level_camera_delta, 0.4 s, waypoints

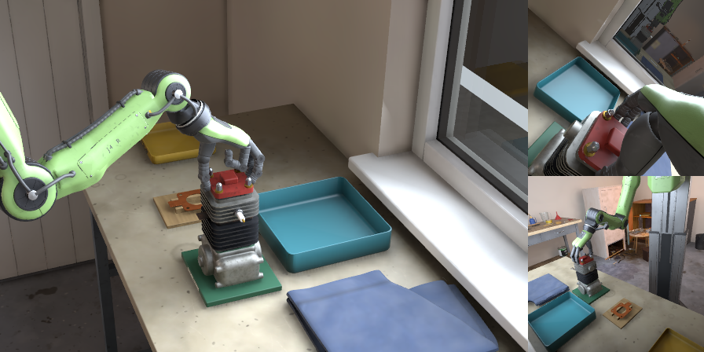R -56 824 1355, 6 99 -11, 92 -2 38, 69, tips 15 4 124, 24 88 126, 6 87 125, -10 42 56. Base. Camera 1039, 0 52 86, 100 -1 0

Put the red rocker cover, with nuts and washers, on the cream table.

R500497500500500500485t501518499i499492500m500491499r500500500 B500500500
